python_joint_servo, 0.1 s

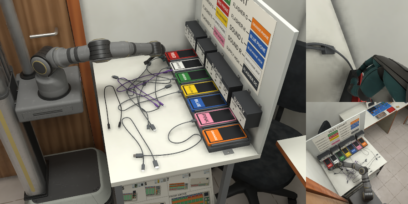R joints 31 69 58 80 0 24 -107, 624 176 827, 49 17 -86, 3 98 21, 2, tips 17 28 90, 15 48 91, 5 38 53. Torso joints 485. Base. Camera 255 -1233 1760, 16 74 -65, 97 -22 -1
arm.servo_j([0.550, 1.199, 1.020, 1.389, -0.005, 0.414, -1.873])
arm.gripper.move(0.002)
arm.move_thumb(0.017, 0.028, 0.090)
arm.move_index(0.015, 0.048, 0.091)
arm.move_middle(0.005, 0.038, 0.053)
torso.move(0.485)
base.move(0.000, 0.000, 0.000)

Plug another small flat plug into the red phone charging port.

arm.servo_j([0.475, 1.116, 0.929, 1.373, -0.029, 0.414, -1.798])
arm.gripper.move(0.000)
arm.move_thumb(0.016, 0.043, 0.082)
arm.move_index(0.019, 0.033, 0.081)
